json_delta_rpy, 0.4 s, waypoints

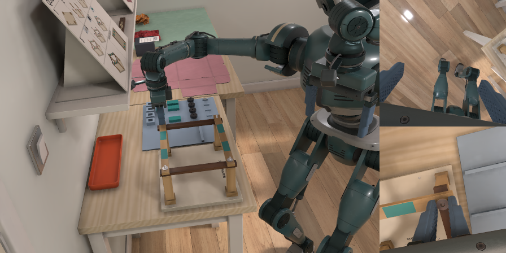R 489 -382 166, 0 0 -100, -57 -82 0, 17. L 450 214 398, 0 0 -100, 0 -100 0, 110. Base. Camera 1086 547 840, -51 -66 -55, -76 65 -8

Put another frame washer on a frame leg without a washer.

{"right": {"position": {"x": -0.3, "y": -0.1, "z": -8.1}, "rotation": {"roll": 0.1, "pitch": -0.2, "yaw": -0.2}, "grip": 0.13}, "left": {"position": {"x": -0.1, "y": 0.0, "z": 0.1}}, "base": {"forward": 0.1, "left": -0.1, "turn_left": 0.0}}
